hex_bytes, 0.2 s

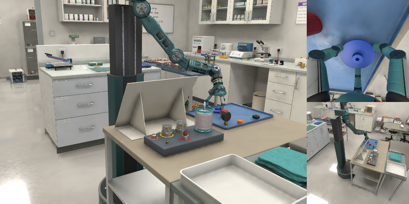R 408 486 1649, 0 100 0, -27 0 96, 83, tips 0 -49 152, 44 25 152, -43 25 152. Base. Camera 508, 0 26 97, 100 -1 0

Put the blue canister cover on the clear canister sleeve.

7FD8017F48008008008A9800800800800800800800800800800800800
